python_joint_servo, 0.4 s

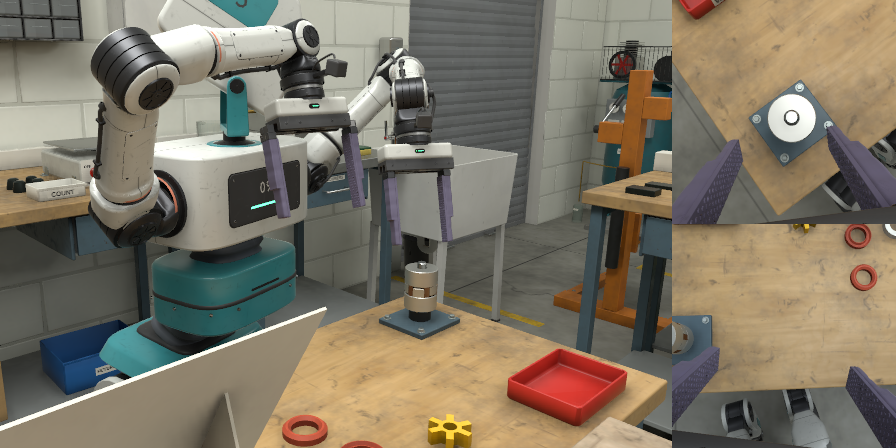R joints 142 25 -89 110 -55 100 -72, 327 -87 239, 28 -12 -95, -39 -92 0, 128. L joints -30 140 57 118 126 -64 22, 405 116 152, 24 -21 -95, -66 -75 0, 86. Torso joints 245. Base. Camera 895 -916 473, -53 81 -25, 84 55 1
right.servo_j([2.474, 0.433, -1.557, 1.916, -0.960, 1.753, -1.253])
right.gripper.move(0.128)
left.servo_j([-0.529, 2.448, 0.987, 2.058, 2.195, -1.112, 0.386])
left.gripper.move(0.086)
torso.move(0.245)
base.move(0.000, 0.000, 0.000)

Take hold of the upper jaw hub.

right.servo_j([2.473, 0.434, -1.557, 1.918, -0.960, 1.751, -1.253])
left.servo_j([-0.594, 2.451, 1.058, 2.062, 2.145, -1.109, 0.418])
